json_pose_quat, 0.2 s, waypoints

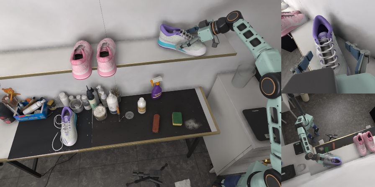R 707 -363 573, 79 20 -59, 23 -97 -1, 127. Camera 351 435 1205, 38 -47 -80, -79 -61 -2
{"arm": {"position": [0.707, -0.363, 0.573], "rotation": [0.059, -0.885, -0.101, -0.451], "gripper": 0.127}}

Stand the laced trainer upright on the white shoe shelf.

{"arm": {"position": [0.702, -0.364, 0.578], "rotation": [0.059, -0.885, -0.101, -0.450]}}
